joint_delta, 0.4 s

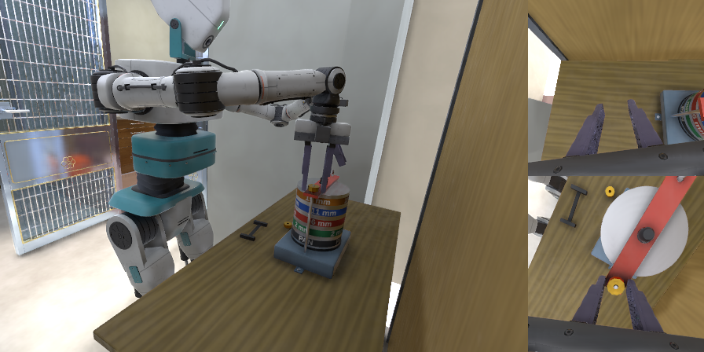R joints 93 16 -83 70 -90 98 -51, 543 -81 1001, 0 -1 -100, 96 27 0, 38. L joints 66 50 -54 107 -123 92 48, 572 273 1001, 50 3 -87, 5 -100 0, 42. Torso joints 373. Base. Camera 657 -741 1224, -34 89 -30, 92 38 7

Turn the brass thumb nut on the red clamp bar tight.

R499498501498500502001500 B500500500
